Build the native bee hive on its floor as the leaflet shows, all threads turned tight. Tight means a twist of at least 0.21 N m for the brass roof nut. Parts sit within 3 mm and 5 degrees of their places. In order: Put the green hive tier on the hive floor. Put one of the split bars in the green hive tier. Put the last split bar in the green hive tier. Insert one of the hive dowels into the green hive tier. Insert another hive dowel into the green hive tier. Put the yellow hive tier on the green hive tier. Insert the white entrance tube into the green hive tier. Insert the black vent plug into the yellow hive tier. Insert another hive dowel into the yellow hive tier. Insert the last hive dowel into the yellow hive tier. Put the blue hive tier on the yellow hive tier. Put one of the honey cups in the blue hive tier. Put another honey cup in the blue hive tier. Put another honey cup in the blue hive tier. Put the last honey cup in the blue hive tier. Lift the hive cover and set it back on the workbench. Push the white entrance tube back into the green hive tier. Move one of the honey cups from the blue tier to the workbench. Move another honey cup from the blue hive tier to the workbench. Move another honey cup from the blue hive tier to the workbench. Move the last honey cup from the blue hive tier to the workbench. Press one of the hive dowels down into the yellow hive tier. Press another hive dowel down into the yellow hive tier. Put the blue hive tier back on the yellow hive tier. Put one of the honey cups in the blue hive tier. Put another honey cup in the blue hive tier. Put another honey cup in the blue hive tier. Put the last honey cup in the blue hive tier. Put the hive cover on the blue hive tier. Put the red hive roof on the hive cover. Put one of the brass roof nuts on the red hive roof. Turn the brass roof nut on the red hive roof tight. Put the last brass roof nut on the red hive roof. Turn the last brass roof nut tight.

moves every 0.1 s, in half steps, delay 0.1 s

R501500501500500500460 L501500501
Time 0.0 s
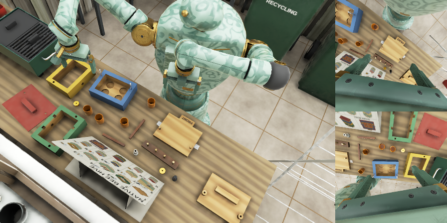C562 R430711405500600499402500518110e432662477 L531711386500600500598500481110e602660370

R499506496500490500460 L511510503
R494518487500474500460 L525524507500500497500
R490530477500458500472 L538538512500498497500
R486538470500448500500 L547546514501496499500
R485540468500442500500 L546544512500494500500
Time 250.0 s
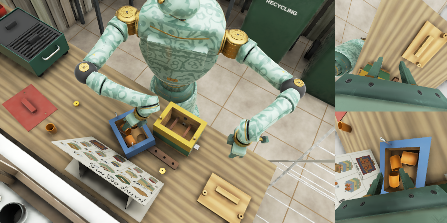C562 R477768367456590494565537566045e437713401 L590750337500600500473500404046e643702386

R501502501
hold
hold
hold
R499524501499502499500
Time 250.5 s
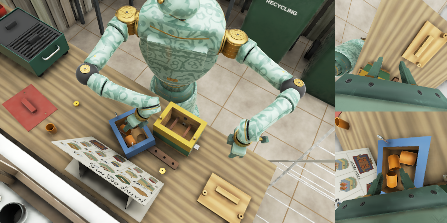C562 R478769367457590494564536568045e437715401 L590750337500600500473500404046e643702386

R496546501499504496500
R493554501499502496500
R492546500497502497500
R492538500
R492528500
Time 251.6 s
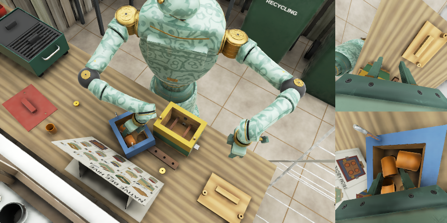C562 R476783367459591494567535566045e435728405 L590750337500600500473500404046e643702386

hold
R500496500
R500492500
R500482500
R499474499
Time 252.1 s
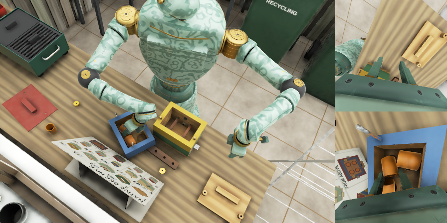C562 R476782367459591494567535566039e435727405 L590750337500600500473500404046e643702386

R499462501
R498452504
R497446508
R497446511e489460499
R495454512
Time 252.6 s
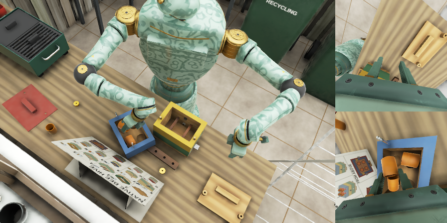C562 R475771368459591494567535566039e434718404 L590750337500600500473500404046e643702386

R494466511
hold
R499494501
hold
hold
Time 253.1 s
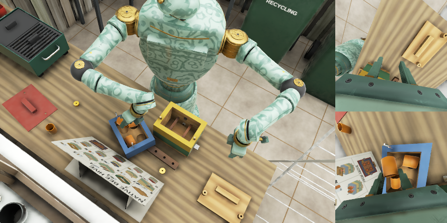C562 R474765369459591494567535566039e432713404 L590750337500600500473500404046e643702386

R493476498489510499500
R480456496475522499500
R451456490465532497500
R421474487459538496500
R400488485458540495500
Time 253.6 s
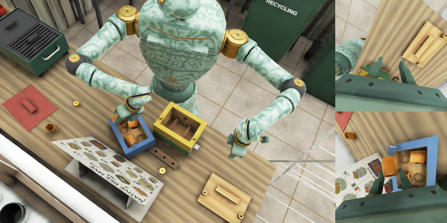C562 R467758368458589484577544546039e427708407 L590750337500600500473500404046e643702386

R393494483458538495500
R390498483458538492500
R390498483457536491500
R392498484455536489500
R393500483454536488500
